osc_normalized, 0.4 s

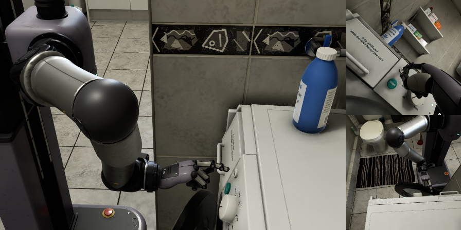R 412 -218 779, 77 5 -64, 64 -8 76, 0, tips 28 66 79, 24 93 101, 5 33 54, -8 31 50. Camera 353 -795 1355, -3 83 -56, 100 4 0

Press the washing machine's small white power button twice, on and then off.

[0.062, -0.003, -0.022, 0.000, 0.000, 0.000, 1.00, 0.000, 0.000, 0.000, 0.000, 0.000, 0.000, 0.000, 0.000, 0.000, 0.000, 0.000, 0.000]
